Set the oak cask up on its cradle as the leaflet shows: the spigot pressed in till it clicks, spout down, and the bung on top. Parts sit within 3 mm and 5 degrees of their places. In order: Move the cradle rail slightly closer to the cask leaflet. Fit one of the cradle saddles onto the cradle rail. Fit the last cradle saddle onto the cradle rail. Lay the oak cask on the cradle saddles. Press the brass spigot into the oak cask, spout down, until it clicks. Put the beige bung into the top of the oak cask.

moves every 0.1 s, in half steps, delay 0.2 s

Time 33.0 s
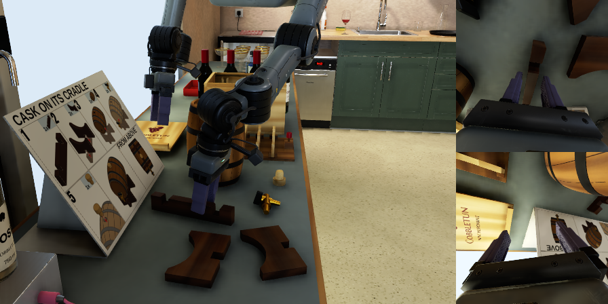C521 R457585524490597478535482408094e449557620 L491609450483598507464500407040e545533519

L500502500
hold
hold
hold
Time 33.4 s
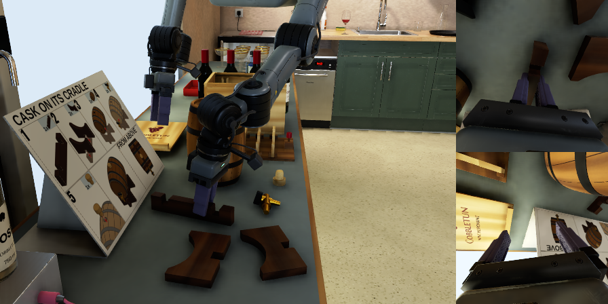C521 R457585524490597478535483408094e449557620 L491611450483598506464499407019e545533519

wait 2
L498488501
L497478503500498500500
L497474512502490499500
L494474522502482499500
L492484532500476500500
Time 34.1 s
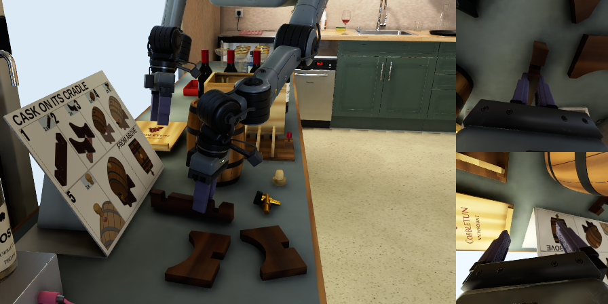C521 R457585524490597478535483408094e449557620 L490609450483598506464499407019e545534520

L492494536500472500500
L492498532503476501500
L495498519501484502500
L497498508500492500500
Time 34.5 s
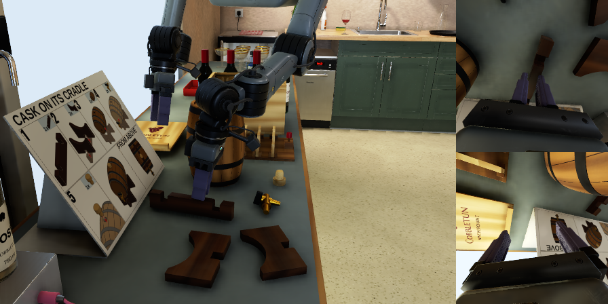C521 R457585524490597478535483408094e449557620 L489605457482598503481500402020e545541529

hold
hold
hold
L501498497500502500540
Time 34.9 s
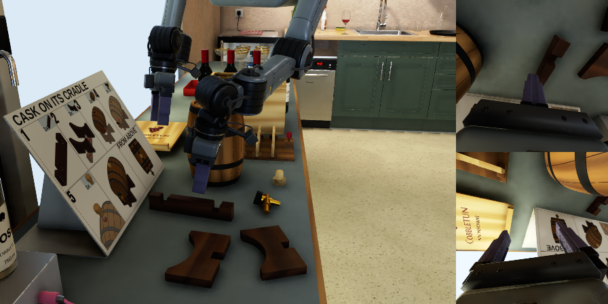C521 R457585524490597478535483408094e449557620 L488604459481598502489500401000e545543533

L503494492500506500500
L504490485501512502500
L505488481501514502500
L504488479499514503500
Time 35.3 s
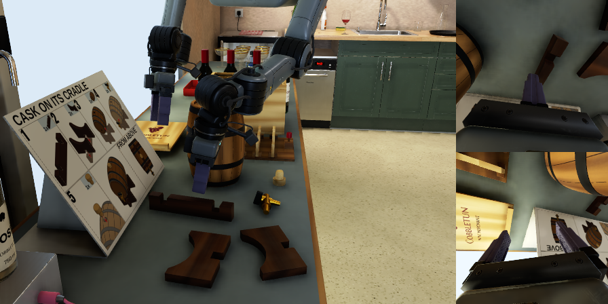C521 R457585524490597478535483408094e449557620 L488604458481598503487500401003e545543532

L503488481499516503500
L503490486500512500500
L501492488500508500500
hold
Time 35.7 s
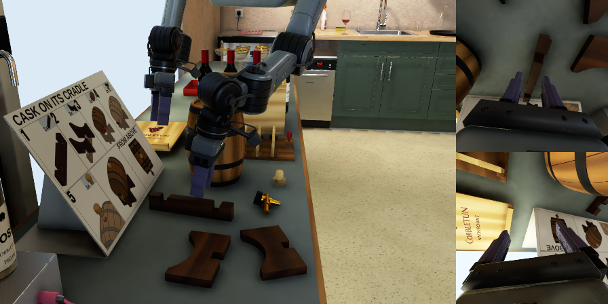C521 R457585524490597478535482408094e449557620 L489601454480598505476500403040e544539527

hold
hold
L498510501
L498522501
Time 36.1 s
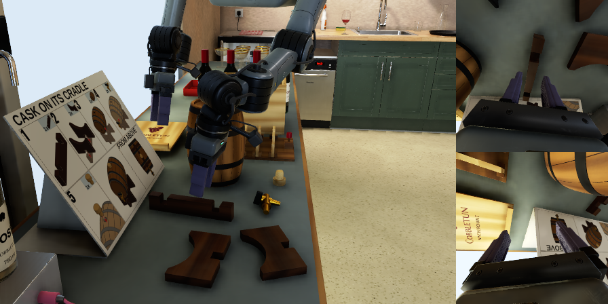C521 R457585524490597478535483408094e449557620 L490600453480598506472500404040e544538525

L496534502
L493540503
L493534503
L495526502500500500460
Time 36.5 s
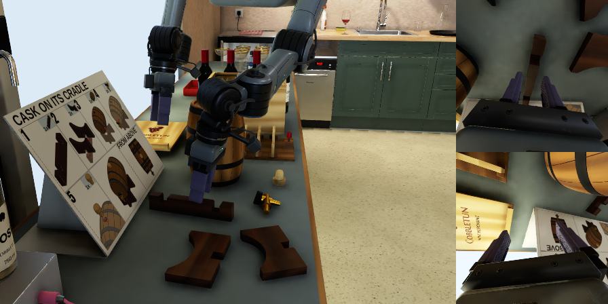C521 R457585524490597478535483408094e449557620 L489605453480598506472500404040e545537524

L497516499
hold
L500500500
hold
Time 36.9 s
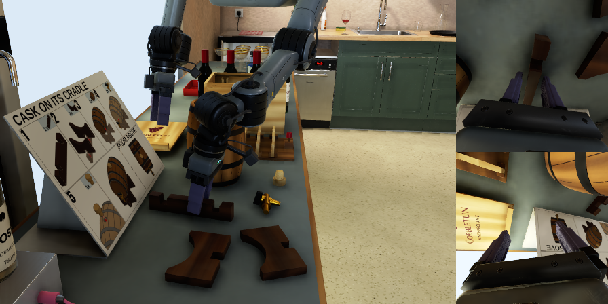C521 R457585524490597478535482408094e449557620 L488611453480598506472500404034e545536523

hold
hold
hold
L498486501
L497472503500496500500
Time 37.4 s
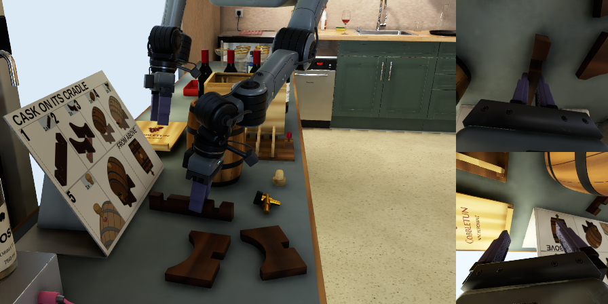C521 R457585524490597478535483408094e449557620 L488611453480598506472500404019e545536523

L495470513500488500500
L492474526500480500500
L492484527500478500500
L494496520500482500500
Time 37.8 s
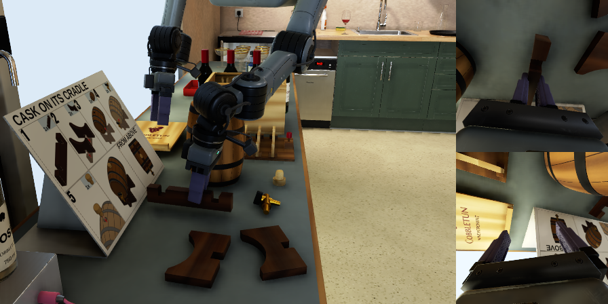C521 R457585524490597478535482408094e449557620 L487606455480598504478500402019e544538526

L498500510
L499498503
L500498500501500502500
hold
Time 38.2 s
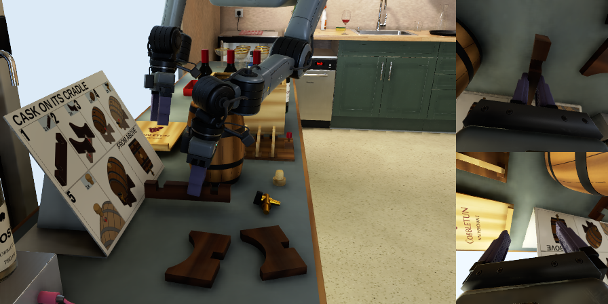C521 R457585524490597478535483408094e449557620 L486604459480598502489500401019e544543533

hold
L498506501
L497514499
L499522498
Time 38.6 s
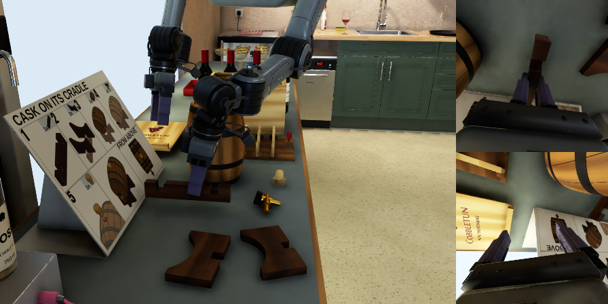C521 R457585524490597478535482408094e449557620 L486604459479598502489500401019e544543533

L502526499499498498500
L502522499
L500516500
L500508500
